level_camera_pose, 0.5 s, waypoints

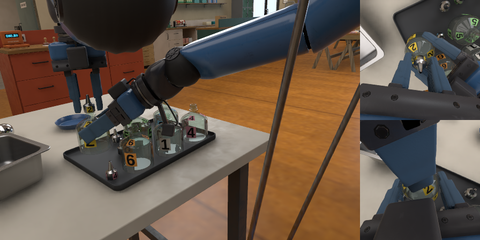R -188 200 528, -85 53 4, 4 0 100, 64. L -192 149 528, 1 100 0, 97 -1 25, 31. Base. Camera 282, -2 34 94, 100 5 0
R453550382415553504504500600064 L452537382501600500597499525031 B500500500

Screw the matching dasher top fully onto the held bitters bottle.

R453550382415553504505500600054 L452537382501600500600499503000
